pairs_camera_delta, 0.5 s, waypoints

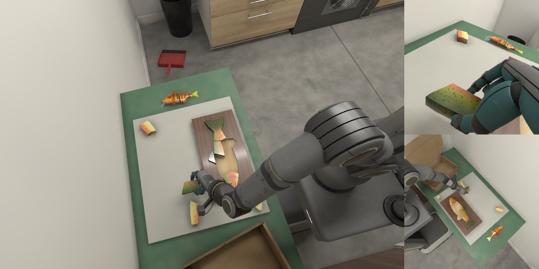R -27 175 751, -42 47 78, -28 -88 38, 20, tips 13 16 104, 13 61 105, 5 38 53. Base. Camera 838, -7 -39 -92

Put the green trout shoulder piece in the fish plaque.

position x=+44 y=-32 z=+11 rotation rx=+2.6 ry=+16.3 rz=+36.8 grip=-15 thumb thumb_x=+1 thumb_y=+14 thumb_z=-3 index index_x=+1 index_y=-14 index_z=-3 middle middle_x=+0 middle_y=+0 middle_z=+1 | base forward=+0 left=+0 turn_left=+0.0
